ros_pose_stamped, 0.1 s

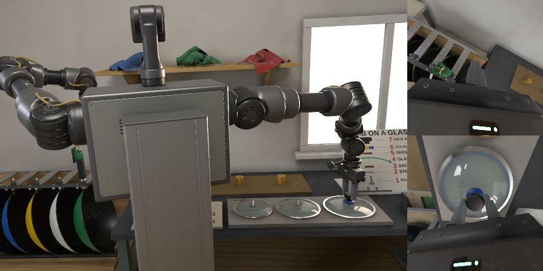R 241 -769 878, 0 0 -100, 100 2 0, 39. L 632 201 1168, 70 1 -71, 1 -100 0, 0. Base. Camera -861 87 1497, 94 -22 -26, -24 -97 -5
right_pose: {position: {x: 0.2412, y: -0.7689, z: 0.8784}, orientation: {x: -0.698, y: -0.716, z: 0.001, w: 0.002}}
right_gripper: {position: 0.0386}
left_pose: {position: {x: 0.6318, y: 0.2009, z: 1.1681}, orientation: {x: -0.925, y: -0.002, z: -0.380, w: 0.003}}
left_gripper: {position: 0.0000}
base: {forward: 0.0000, left: 0.0000, turn_left: 0.000}

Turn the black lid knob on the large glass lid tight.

right_pose: {position: {x: 0.2413, y: -0.7692, z: 0.8783}, orientation: {x: -0.689, y: -0.725, z: 0.001, w: 0.002}}
right_gripper: {position: 0.0486}
left_pose: {position: {x: 0.6319, y: 0.2007, z: 1.1680}, orientation: {x: -0.925, y: -0.002, z: -0.380, w: 0.003}}
left_gripper: {position: 0.0004}
